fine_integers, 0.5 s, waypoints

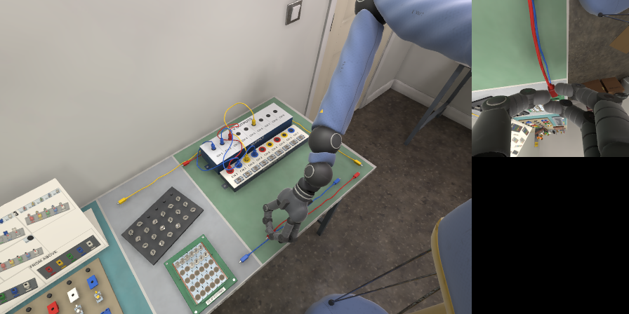R 483 -226 86, 41 39 -82, -60 79 8, 0, tips 0 -11 159, 15 16 162, -15 0 156. Base. Camera 494 119 921, 15 -60 -79, -98 -20 -4
48281,-22646,8617,-7945,24500,3517,0,0,-1136,15923,1517,1627,16193,-1517,-40,15595,0,0,0

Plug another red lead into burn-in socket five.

48404,-33524,12360,-15121,20454,-2032,0,0,792,14438,1517,-789,14773,-1517,-764,15069,-12,0,1
